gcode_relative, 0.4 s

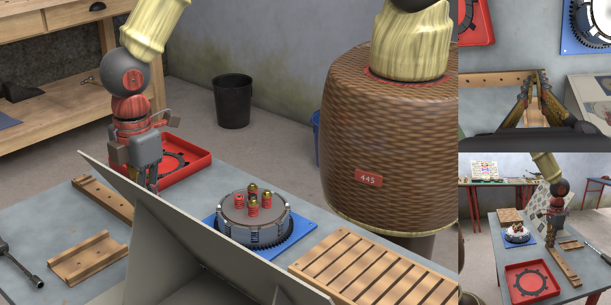R 580 -283 37, -1 1 -100, 18 98 0, 6. Camera 1154 331 620, -71 -51 -49, -57 82 -3

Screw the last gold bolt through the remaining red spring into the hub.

G91 G1 X-1.2 Y-0.2 Z31.5 A0.1 B0.0 C3.3 S0.1
